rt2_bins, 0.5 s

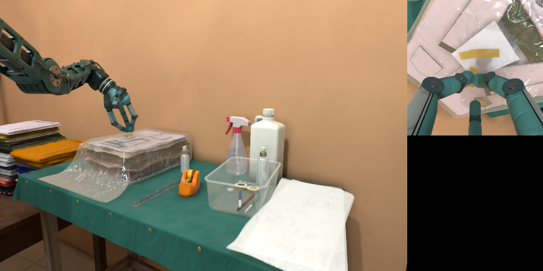R 666 184 151, 32 -9 -94, -28 94 -19, 28, tips 0 -10 153, 4 2 150, -44 26 157. Camera -76 -643 351, 81 54 -21, 55 -83 0

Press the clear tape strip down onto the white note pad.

0 128 128 125 128 128 128 246 128 128 128 128 128 128 135 124 125
